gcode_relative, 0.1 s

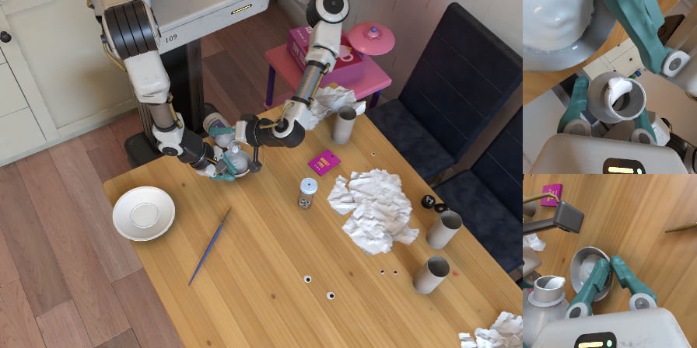R 420 -116 35, 39 56 -73, 57 -77 -29, 2. L 331 -83 77, -71 -50 -49, -7 -64 76, 58. Camera 1003 -505 1121, -42 35 -84, 57 82 6

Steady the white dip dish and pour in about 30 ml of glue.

T1 G91 G1 X0.0 Y0.0 Z0.0 A0.0 B0.0 C0.0 S0.0
T2 G91 G1 X0.1 Y0.3 Z-0.9 A0.0 B-3.2 C0.2 S49.7
